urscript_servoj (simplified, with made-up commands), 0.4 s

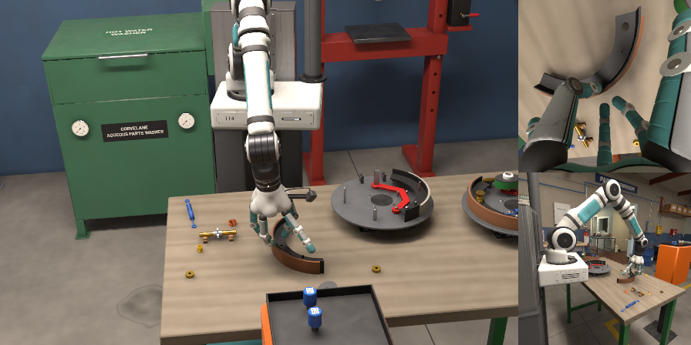R joints -10 39 98 8 46 63, 596 123 70, -6 9 -99, 52 -85 -11, 26, tips 0 -21 147, 113 -37 129, 12 17 146, -12 17 146, -113 -37 129. Torso joints 722. Base. Camera 1966 267 1006, -87 -11 -48, -11 99 -4
servoj([-0.1777, 0.6782, 1.7092, 0.1395, 0.7966, 1.0937])
rq_move(213)
set_thumb([0.000, -0.021, 0.147])
set_index([0.113, -0.037, 0.129])
set_middle([0.012, 0.017, 0.146])
set_ring([-0.012, 0.017, 0.146])
set_little([-0.113, -0.037, 0.129])
set_torso([0.722])
set_base([0.000, 0.000, 0.0000])

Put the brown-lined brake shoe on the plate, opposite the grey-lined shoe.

servoj([-0.1781, 0.7006, 1.7117, 0.1426, 0.7717, 1.0882])
set_middle([0.012, 0.016, 0.147])
set_little([-0.112, -0.037, 0.129])
set_base([0.000, 0.000, 0.0001])
